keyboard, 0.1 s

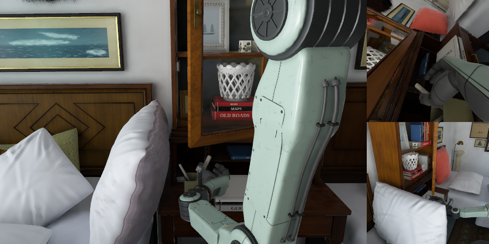R 94 457 1010, -20 -12 97, 93 28 23, 44, tips 19 24 148, 27 88 150, 5 87 150, -16 89 145. Camera 626, 0 27 96, 100 1 0

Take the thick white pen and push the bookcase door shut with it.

> w5 x6 thumb 0 5 0 index 0 -3 0 middle 0 -5 0 ring 0 -3 0
